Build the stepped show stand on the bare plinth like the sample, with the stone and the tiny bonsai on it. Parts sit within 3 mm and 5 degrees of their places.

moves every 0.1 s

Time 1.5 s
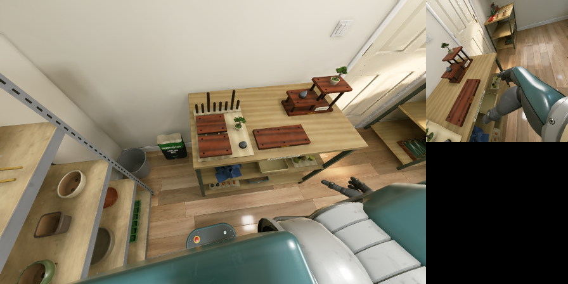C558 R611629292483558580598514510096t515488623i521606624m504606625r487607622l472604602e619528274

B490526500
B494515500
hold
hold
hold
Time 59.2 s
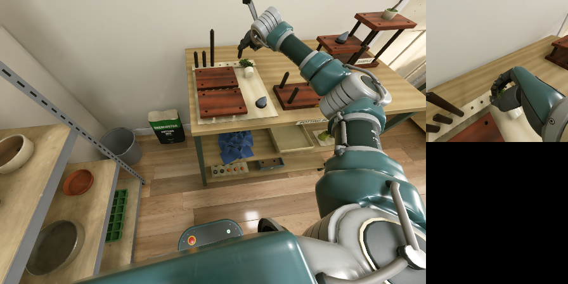C558 R535584427451575544567501574012t515532624i523559625m507559626r490542556l478541551e583561315

R548500472500506499500
R548500472499506499500
R548499472499505499500
R549499471499506499500
R549499472499506499500
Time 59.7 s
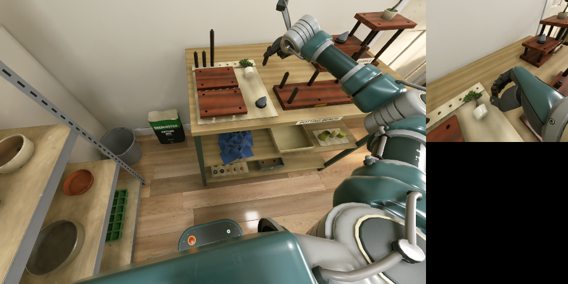C558 R561584412457576549575500566012t515532624i523559625m507559626r490542556l478541551e602560299

R548499472499506499500
R548499471500506500500
R547499470500506500500
R547500468500506499500
R544500466499506499500
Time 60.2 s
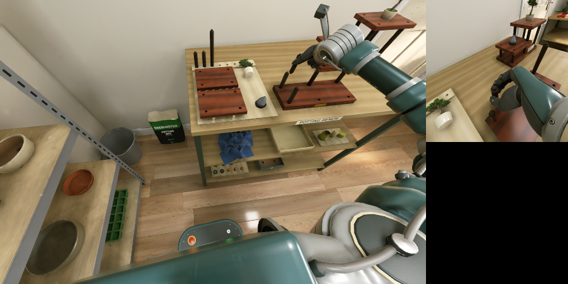C558 R587584397464577553582499557012t515532624i523559625m507559626r490542556l478541551e615555280

R543501464499506499500
R541501461500505499500
R539503460500505499500
R534507463499505500500
R527513470499505500500
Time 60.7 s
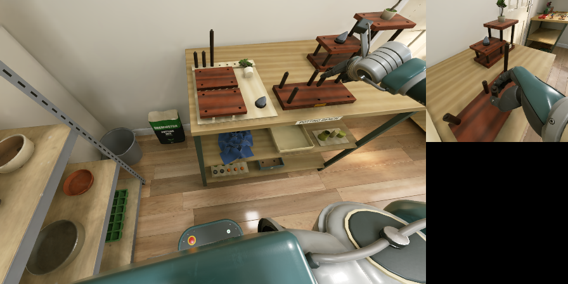C558 R609586378470578556587499549012t515532624i523559625m507559626r490542556l478541551e622547259

R516518481
R506518492
R501512498
hold
hold
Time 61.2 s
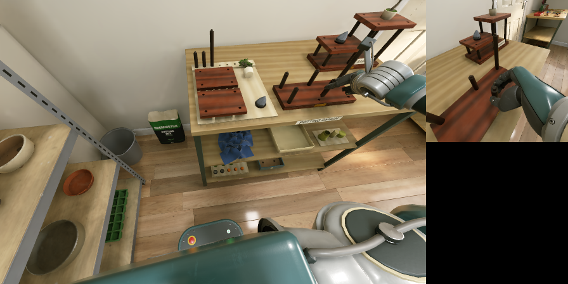C558 R614593374472578556589499546012t515532624i523559625m507559626r490542556l478541551e623545255

hold
R499502498
R499507498
R499509499t501507498m499495498r500501500l500501500
R499508499
